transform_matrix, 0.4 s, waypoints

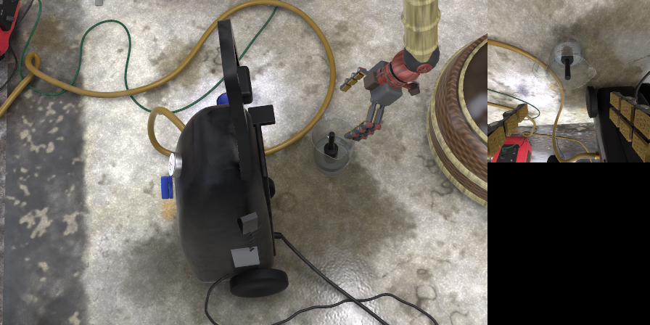R 368 -367 254, 39 -43 -82, 74 67 0, 132. Camera 1237 128 1918, -32 -33 -89, -61 79 -7
matrix: -0.554 0.738 0.386 0.368 0.603 0.675 -0.425 -0.367 -0.574 -0.003 -0.819 0.254; gripper: 0.132

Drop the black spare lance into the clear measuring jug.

done
